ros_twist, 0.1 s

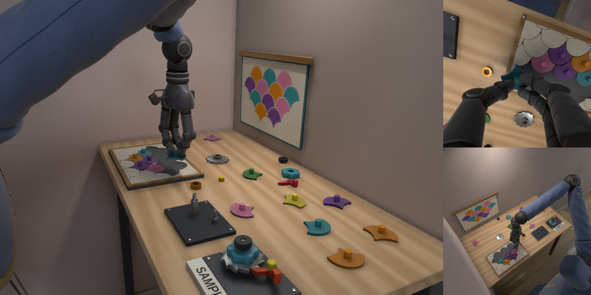R 592 -37 91, -1 1 -100, -15 99 1, 5, tips 0 -15 176, 15 14 178, -15 12 177. Base. Camera 224 -878 395, 49 81 -32, 86 -51 2

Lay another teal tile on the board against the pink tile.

twist: {linear: {x: -0.006, y: 0.045, z: -0.124}, angular: {x: -0.01, y: 0.01, z: -0.78}}
gripper: {position: 0.000}
thumb: {thumb_x: 0.000, thumb_y: 0.000, thumb_z: 0.000}
index: {index_x: 0.000, index_y: 0.000, index_z: 0.000}
middle: {middle_x: 0.000, middle_y: 0.000, middle_z: 0.000}
cmd_vel: {linear: {x: 0.000, y: 0.000}, angular: {z: 0.00}}
